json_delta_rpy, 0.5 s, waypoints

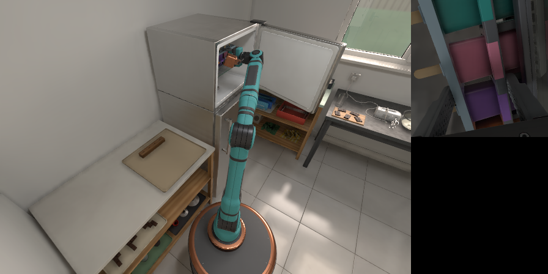R 674 -454 1366, 95 29 -11, -11 -3 -99, 63. Base. Camera -299 444 1835, 59 -45 -67, -61 -80 0

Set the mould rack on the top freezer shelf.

{"arm": {"position": {"x": 0.0, "y": 0.2, "z": 0.9}, "rotation": {"roll": 0.4, "pitch": -0.9, "yaw": 0.0}, "grip": 0.69}, "base": {"forward": 0.1, "left": -0.1, "turn_left": 0.0}}
